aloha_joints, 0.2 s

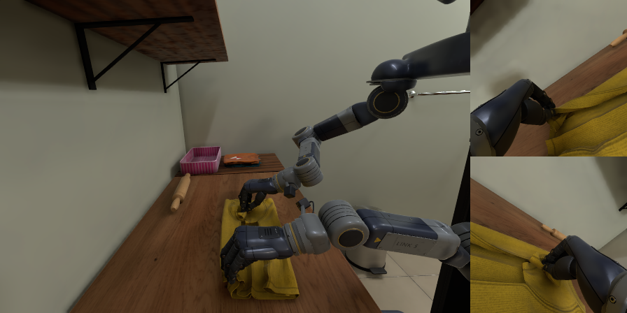R joints 35 59 -107 101 -6 -86 97, 541 -122 33, 40 -12 -91, 87 -25 42, 0, tips 14 46 123, 22 52 126, 1 51 126, -12 46 122, -27 49 109. L joints -81 16 83 103 -6 -35 -9, 567 144 50, 55 -3 -84, -84 -3 -55, 0, tips 15 -40 125, 21 -52 126, 6 -51 126, -12 -47 122, -28 -49 109. Torso joints 515. Base. Camera 521 521 394, 7 -96 -27, -100 -6 -5
[-1.409, 0.283, 1.446, 1.802, -0.097, -0.610, -0.157, 0.00, 0.015, -0.040, 0.125, 0.021, -0.052, 0.126, 0.006, -0.051, 0.126, -0.012, -0.047, 0.122, -0.028, -0.049, 0.109, 0.606, 1.035, -1.864, 1.762, -0.105, -1.495, 1.698, 0.00, 0.014, 0.046, 0.123, 0.022, 0.052, 0.126, 0.001, 0.051, 0.126, -0.012, 0.046, 0.122, -0.027, 0.049, 0.109, 0.515, 0.000, 0.000, 0.000]

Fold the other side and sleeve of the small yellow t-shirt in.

[-1.162, 0.320, 1.262, 1.760, 0.044, -0.692, -0.310, 0.00, 0.021, -0.082, 0.100, 0.019, -0.029, 0.115, 0.005, -0.037, 0.119, -0.012, -0.047, 0.122, -0.028, -0.049, 0.109, 0.606, 1.035, -1.864, 1.762, -0.105, -1.496, 1.698, 0.00, 0.021, 0.082, 0.101, 0.018, 0.026, 0.113, 0.005, 0.040, 0.120, -0.012, 0.047, 0.122, -0.028, 0.049, 0.109, 0.515, 0.000, 0.000, 0.000]
